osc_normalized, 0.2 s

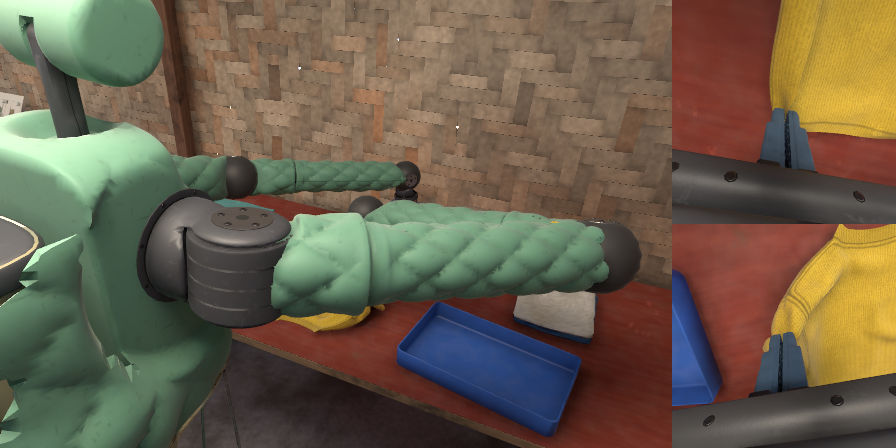R 592 -194 896, 0 0 -100, 0 100 0, 1. L 960 -175 840, 0 -11 -99, 0 99 -11, 2. Base. Camera -329 -599 1644, 77 40 -49, 47 -89 0

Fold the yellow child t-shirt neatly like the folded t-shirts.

[0.026, -0.013, -0.044, 0.000, 0.000, 0.000, 1.00, 0.040, -0.006, -0.042, -0.104, 0.000, 0.001, 0.97, 0.000, 0.000, 0.000]
